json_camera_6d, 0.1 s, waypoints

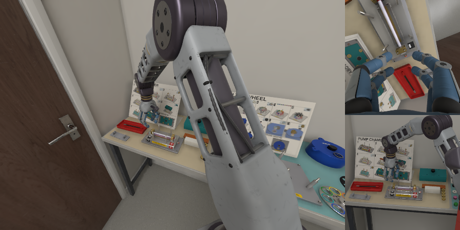R -135 43 699, 0 84 55, -69 40 -60, 40, tips 19 -28 147, 18 28 146, -18 27 147, -18 -27 146. Base. Head -18 33. Camera 541, 0 -84 -54
{"arm": {"position": [-0.135, 0.043, 0.699], "rotation": [0.722, 0.379, -0.579, -0.692, 0.397, -0.603], "gripper": 0.040, "thumb": [0.019, -0.028, 0.147], "index": [0.018, 0.028, 0.146], "middle": [-0.018, 0.027, 0.147], "ring": [-0.018, -0.027, 0.146]}, "base": [0.000, 0.000, 0.000], "head": [-0.319, 0.574]}

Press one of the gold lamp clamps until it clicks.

{"arm": {"position": [-0.130, 0.044, 0.697], "rotation": [0.410, 0.499, -0.764, -0.912, 0.228, -0.341], "gripper": 0.040, "thumb": [0.019, -0.028, 0.146], "index": [0.018, 0.028, 0.146], "middle": [-0.018, 0.027, 0.147], "ring": [-0.018, -0.027, 0.146]}, "base": [0.000, 0.000, 0.000], "head": [-0.316, 0.574]}
